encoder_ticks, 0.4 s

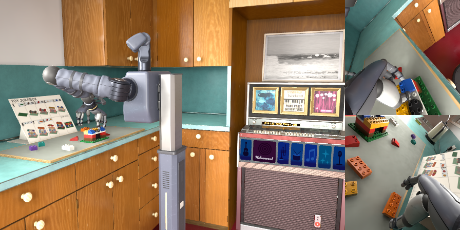R joints 84 23 -93 32 129 -82 -92, 662 -203 68, 0 0 -100, -11 99 0, 85, tips 15 -3 124, 24 97 126, 6 97 125, -10 40 66, -22 39 60. L joints 105 25 -117 117 94 -29 -2, 386 -35 83, 1 1 -100, -1 100 1, 15, tips 15 -26 124, 17 -66 125, 7 -45 62, -10 -43 56, -22 -41 51. Torso joints 744. Base. Camera -810 1489 413, 42 -90 -13, -91 -42 -1
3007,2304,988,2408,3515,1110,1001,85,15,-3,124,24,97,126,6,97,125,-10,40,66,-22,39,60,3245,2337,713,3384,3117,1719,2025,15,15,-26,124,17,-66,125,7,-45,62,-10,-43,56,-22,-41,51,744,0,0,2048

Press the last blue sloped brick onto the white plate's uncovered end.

3007,2306,988,2411,3515,1111,1002,85,15,-3,124,23,97,125,6,96,125,-10,40,66,-21,39,60,3265,2348,740,3393,3156,1691,2009,21,14,-21,124,15,-71,126,7,-45,62,-11,-42,56,-21,-41,51,744,0,0,2048
